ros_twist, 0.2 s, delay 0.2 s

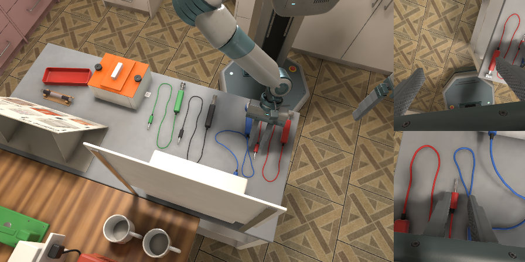R 632 -271 44, 39 -16 -91, -38 -92 0, 30. L 689 3 337, 0 0 -100, 0 -100 0, 128. Base. Camera 999 -512 995, -42 3 -91, 9 100 -1

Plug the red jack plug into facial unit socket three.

right_twist: {linear: {x: 0.000, y: 0.004, z: 0.003}, angular: {x: 0.00, y: 0.00, z: 0.00}}
right_gripper: {position: 0.030}
left_twist: {linear: {x: -0.005, y: 0.000, z: -0.003}, angular: {x: 0.00, y: 0.00, z: 0.00}}
left_gripper: {position: 0.128}
cmd_vel: {linear: {x: 0.000, y: 0.000}, angular: {z: 0.00}}
